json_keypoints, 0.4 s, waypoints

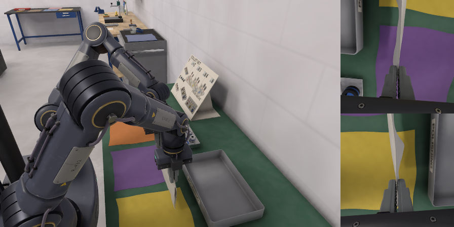R 433 -92 1011, 1 0 -100, 100 0 1, 3. L 433 97 1012, 0 1 -100, -100 1 0, 2. Base. Camera 260 -628 1596, 25 82 -51, 96 -29 0
{"right": {"points": [431.9, -92.3, 1130.9, 421.7, -91.7, 1010.8, 444.2, -91.8, 1011.0]}, "left": {"points": [433.0, 96.0, 1131.8, 421.8, 96.9, 1011.8, 444.1, 96.7, 1011.8]}, "base": [0.0, 0.0, 0.000]}

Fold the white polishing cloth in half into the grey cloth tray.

{"right": {"points": [432.0, -90.9, 1131.0, 420.7, -90.7, 1010.9, 445.3, -90.8, 1011.1]}, "left": {"points": [433.2, 97.7, 1131.6, 422.6, 98.2, 1011.7, 443.5, 98.0, 1011.6]}, "base": [0.0, -52.4, 0.000]}
